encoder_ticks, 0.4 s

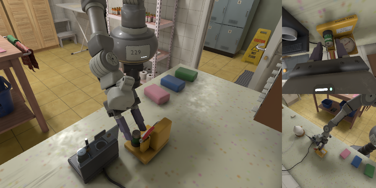R joints 38 74 31 69 14 19 -74, 724 -156 69, 58 29 -77, -45 89 0, 44. Torso joints 288. Camera 1062 -241 462, -78 23 -58, 26 96 3
2479,2890,2402,2828,2208,2262,1210,44,288

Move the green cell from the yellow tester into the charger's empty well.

2480,2900,2404,2825,2206,2257,1205,4,288
